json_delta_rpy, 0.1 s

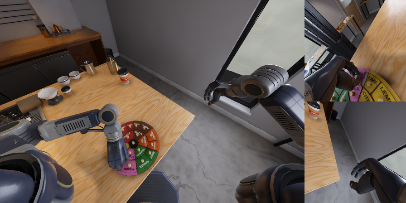R 450 -267 1152, 0 0 -100, 100 2 0, 15, tips 15 32 124, 24 62 126, 6 61 125, -10 40 66, -21 39 59. L 204 158 1006, 0 0 -100, 97 24 0, 7, tips 16 -36 124, 23 -58 125, 6 -58 126, -10 -40 65, -21 -39 58. Base. Camera 111 2 1530, 65 2 -76, 3 -100 0

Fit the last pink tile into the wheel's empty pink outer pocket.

{"left": {"position": {"x": -0.5, "y": 0.5, "z": -4.5}, "grip": 0.03}}
